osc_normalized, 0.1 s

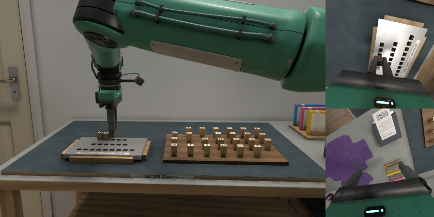R 574 64 246, 0 0 -100, 0 100 0, 110. L 379 821 80, 1 -1 -100, -97 -24 -1, 16. Base. Camera -357 418 320, 93 30 -22, 30 -95 -1

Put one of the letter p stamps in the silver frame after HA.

[0.000, 0.000, 0.000, 0.000, 0.000, 0.000, -1.00, -0.001, -0.001, -0.013, 0.000, 0.000, 0.000, 1.00, 0.000, 0.000, 0.000]
